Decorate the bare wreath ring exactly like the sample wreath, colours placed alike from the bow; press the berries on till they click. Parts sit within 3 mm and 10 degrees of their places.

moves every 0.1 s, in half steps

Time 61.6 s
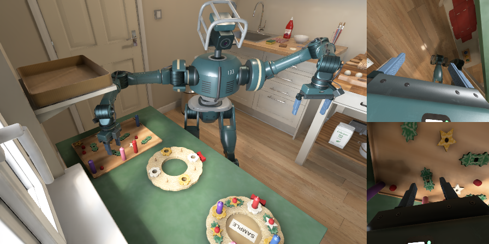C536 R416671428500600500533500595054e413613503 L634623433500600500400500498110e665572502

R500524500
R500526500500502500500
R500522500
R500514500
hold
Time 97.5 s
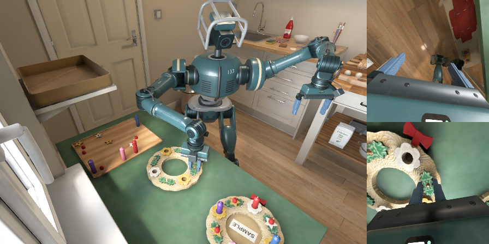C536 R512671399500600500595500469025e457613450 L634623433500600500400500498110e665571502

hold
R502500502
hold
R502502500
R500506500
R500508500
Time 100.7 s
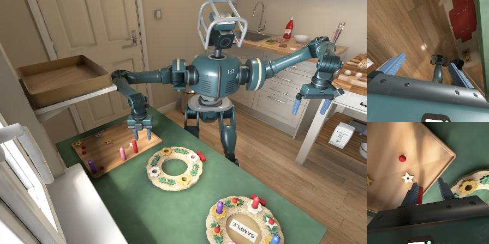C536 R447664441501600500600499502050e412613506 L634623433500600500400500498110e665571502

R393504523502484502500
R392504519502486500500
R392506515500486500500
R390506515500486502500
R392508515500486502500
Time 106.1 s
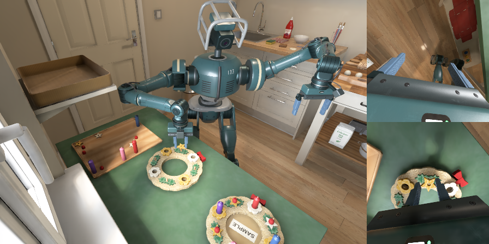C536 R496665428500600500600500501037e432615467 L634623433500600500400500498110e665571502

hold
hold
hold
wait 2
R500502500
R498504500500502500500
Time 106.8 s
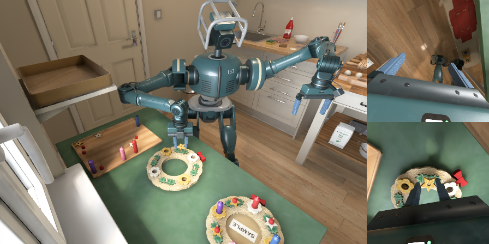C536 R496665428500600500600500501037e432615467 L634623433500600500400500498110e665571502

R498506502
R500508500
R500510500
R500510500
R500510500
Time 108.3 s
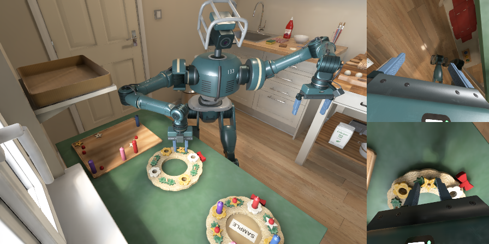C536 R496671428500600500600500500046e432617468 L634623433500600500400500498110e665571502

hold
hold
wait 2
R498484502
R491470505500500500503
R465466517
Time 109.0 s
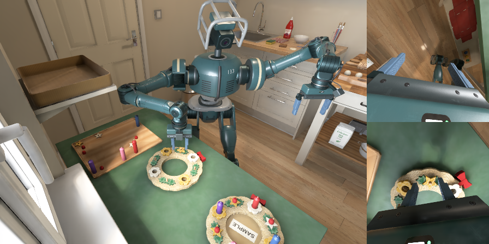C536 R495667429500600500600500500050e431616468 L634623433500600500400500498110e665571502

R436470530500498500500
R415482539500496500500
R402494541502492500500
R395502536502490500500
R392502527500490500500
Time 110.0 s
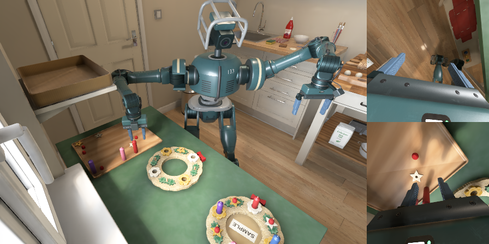C536 R440665442501600500599499516050e412614510 L634623433500600500400500498110e665571502

R390502504502488502500
R388502504500488502500
R388502506500490502500
R390502506500490500500
R390502504500488500500
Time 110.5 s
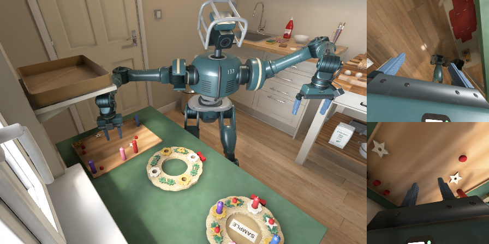C536 R410665443501600500597499526050e411613518 L634623433500600500400500498110e665571502

R388502506500488502500
R388504506500490502500
R388506506500490502500
R394506505500490502500
R402508504500492502500
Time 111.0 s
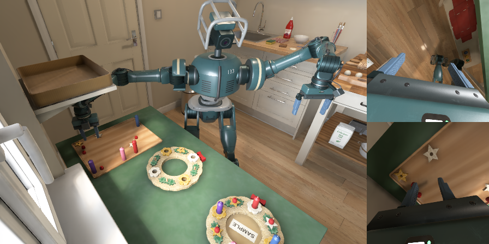C536 R380666445501600500594499534050e411613514 L634623433500600500400500498110e665571502

R415512502
R441514501
R465512500500498502500
R486508500
hold
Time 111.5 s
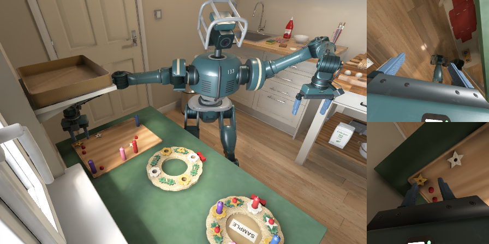C536 R369669445500600500593500536050e412615507 L634623433500600500400500498110e665571502

R500500498
hold
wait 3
R492502497500500500460
R483504495500500500460
R479508495500500500460
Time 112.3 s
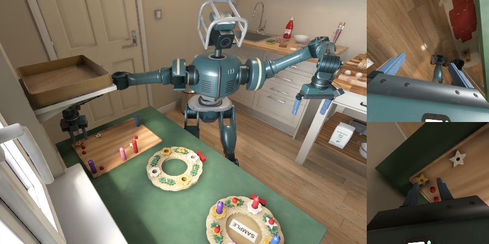C536 R367670444500600500593500536040e413615505 L634623433500600500400500498110e665571502

R481510495500500500460
R484514497
R490518498
R494518501
R498516500
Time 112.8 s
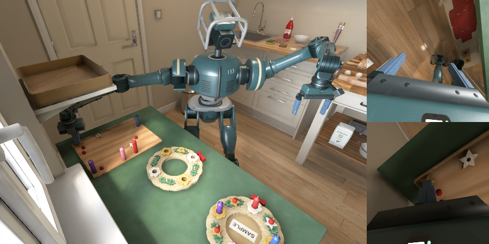C536 R363674444500600500593500536000e414617500 L634623433500600500400500498110e665571502

R500510500
R502506500
R504506501
R506506501
R512506500
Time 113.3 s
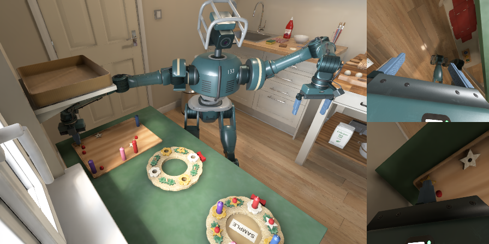C536 R364675444500600499593500536000e413617501 L634623433500600500400500498110e665571502

R518506501
R520506503
R518506503
R512506502
R508504501
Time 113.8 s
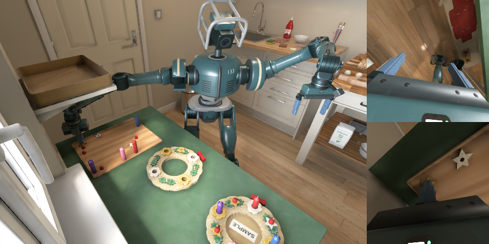C536 R368675444500600499593501536000e412616505 L634623433500600500400500498110e665571502

R504500501
R502494500
R500492500
hold
hold
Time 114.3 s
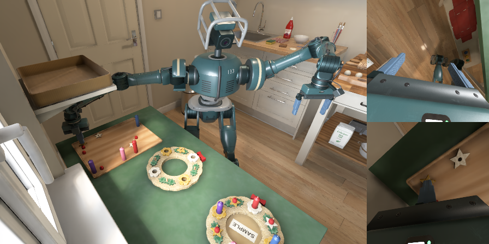C536 R369674444500600500593500536000e412616506 L634623433500600500400500498110e665571502

hold
R502496500500500500540
R502490500500500500540
R504488501500500500540
R504490503500500500540
R502494502500500500534
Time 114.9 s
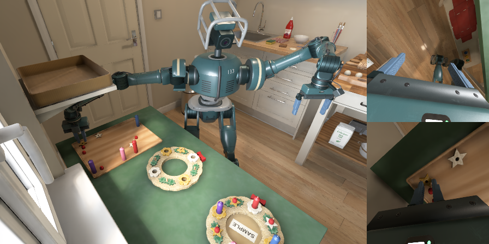C536 R369671445500600500593500536025e412615507 L634623433500600500400500498110e665571502

R500498500
hold
hold
hold
R500508498
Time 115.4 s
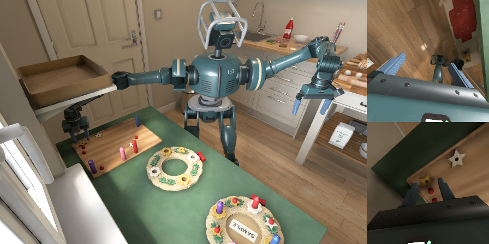C536 R369671445500600500593500536050e412615507 L634623433500600500400500498110e665571502

R500514498
R500518500
R500520500
R500516500
R500512500
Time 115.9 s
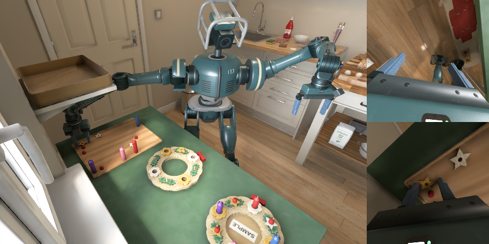C536 R369676444500600500593500536050e412616506 L634623433500600500400500498110e665571502

hold
hold
hold
R500500500500500500481
hold
hold
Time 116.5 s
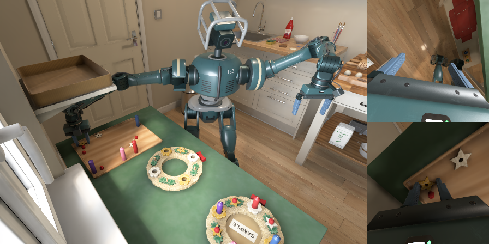C536 R369676444500600500593500536038e412616506 L634623433500600500400500498110e665571502

hold
hold
R500500500500500500492
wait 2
R506486501
R518474503
R545472507500498500500
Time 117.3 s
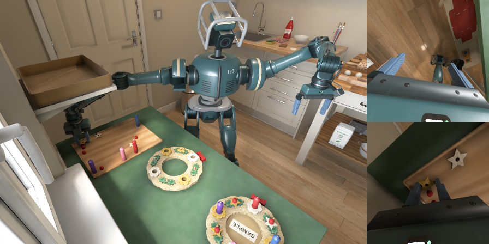C536 R371674445500600500593500536037e412616508 L634623433500600500400500498110e665571502

R573480512500496498500
R592488519500490498500
R604492521500486498500
R610492520500484498500
R613492518500484498500
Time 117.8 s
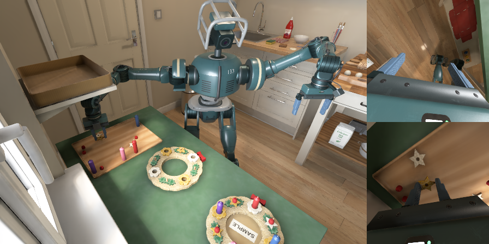C536 R395670449499600500589501545037e411611523 L634623433500600500400500498110e665571502

R611494514500482498500
R612494510500482498500
R611492502502482498500e498506498
R610492496502482498500e497512481
R612494486500482498500
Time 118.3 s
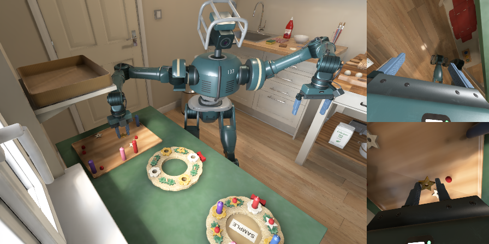C536 R425668451499600500581500559037e411611525 L634623433500600500400500498110e665571502

R609494475500482498500
R603494462500482498500
R597492449500482498500
R589492435500482498500
R579492424500482500500
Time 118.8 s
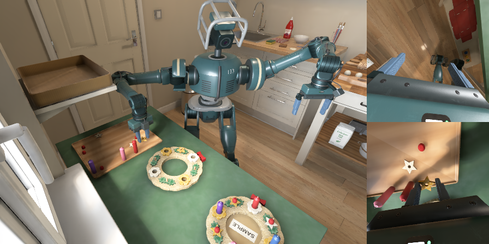C536 R452665440500600500570500572037e413616504 L634623433500600500400500498110e665571502

R569494414500482500500e534516392
R559494408498484500500
R547496412498488500500
R535500423498492500500
R521506443
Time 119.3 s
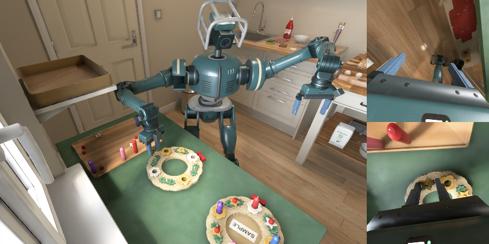C536 R466664417500600501560500580037e423619479 L634623433500600500400500498110e665571502

R511508467
R504506486500500500500
hold
hold
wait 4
R500502500
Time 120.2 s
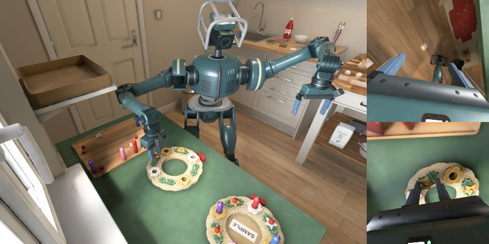C536 R468665413500600500560500580037e426620475 L634623433500600500400500498110e665571502

R500504500
R502508500
R502510500
R500512500
R500512500
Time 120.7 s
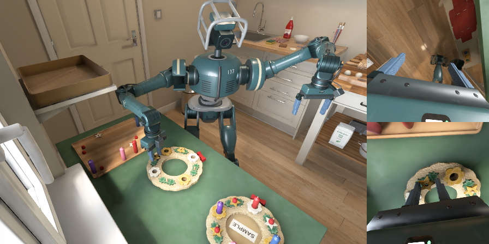C536 R468667413500600500560500580037e426621475 L634623433500600500400500498110e665571502

R500510500
R500510500
R500512500
R500512500
R500508500
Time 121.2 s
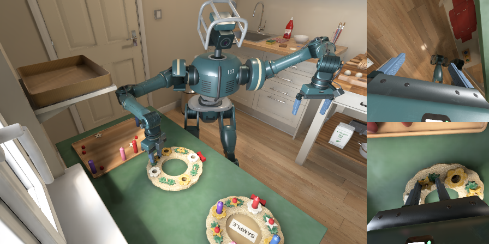C536 R468670413500600500560500580037e426622475 L634623433500600500400500498110e665571502

hold
hold
R500502500500498500510
hold
hold
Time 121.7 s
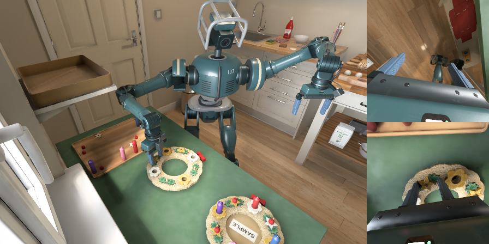C536 R468671413500600500559500581047e426622475 L634623433500600500400500498110e665571502

hold
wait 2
R496488501500500500503
R487478504500502500500
R459476514500504500500
R429484525500506500500
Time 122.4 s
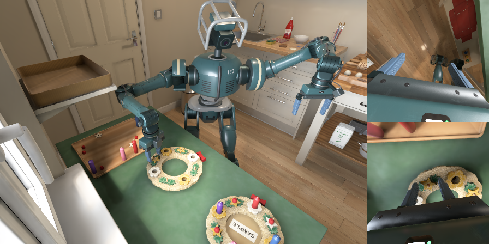C536 R464668414500600500560500580050e424621478 L634623433500600500400500498110e665571502

R409490538500508500500
R405496549500510500500
R414498565500510500500
R424498579500510500500
R440502583500510500500
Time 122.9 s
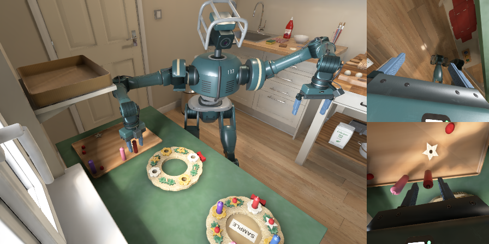C536 R441666429500600500567500574050e414617500 L634623433500600500400500498110e665571502

R455508576500508500500
R471514552502506500500
R485516528
R494512511
hold
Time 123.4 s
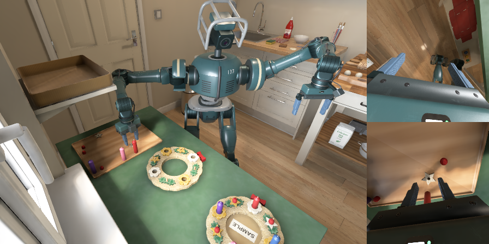C536 R434669441500600500570500571050e411614513 L634623433500600500400500498110e665571502

hold
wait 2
R500508502
R500518502
R497526504
R498526502
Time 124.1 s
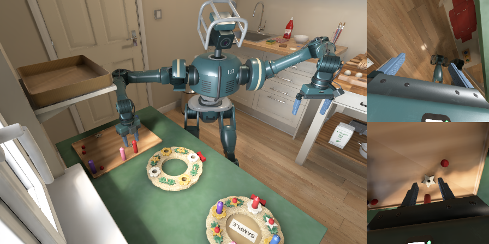C536 R434673442500600500570500571050e411614514 L634623433500600500400500498110e665571502

R500520502
R502514500
R500508500
hold
hold
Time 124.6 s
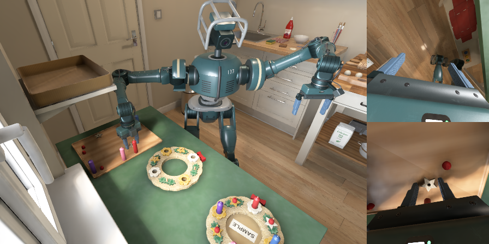C536 R434676442500600500570500571050e411615514 L634623433500600500400500498110e665571502

hold
R500500500500500500480
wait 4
R500500500500500500492
hold
hold
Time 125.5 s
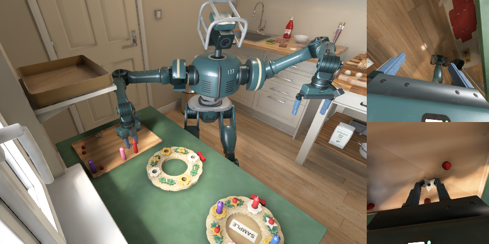C536 R434676442500600500570500571037e411615514 L634623433500600500400500498110e665571502

R508486501
R522472504
R550472504500502500500
R579478499500504500500
R593484479500506500500
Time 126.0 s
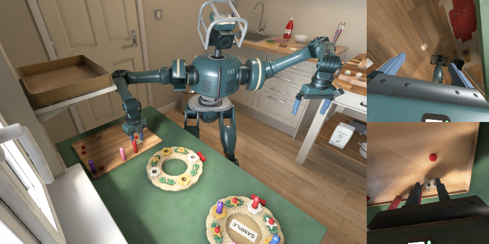C536 R444671442500600500571500570037e411615511 L634623433500600500400500498110e665571502

R594486455500506500500e519516410
R582482430500508500500
R566474416500508500500
R554476405500508498500
R545482400498508500500
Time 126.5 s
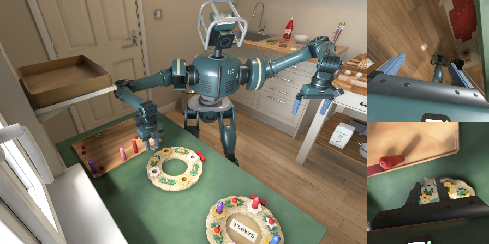C536 R464665424500600501576499565037e420619484 L634623433500600500400500498110e665571502

R539492395498508500500
R540500393498508500500
R538504393498508500500
R537502397498508502500
R539502407498506502500
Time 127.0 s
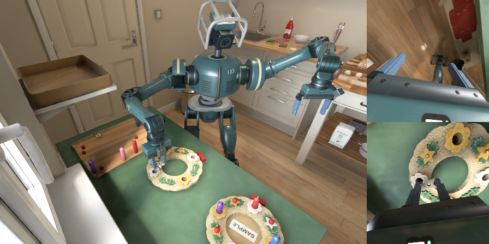C536 R475664396501600501581499559037e439620461 L634623433500600500400500498110e665571502

R539502419498504502500
R529508444
R517510468
R507508485
hold
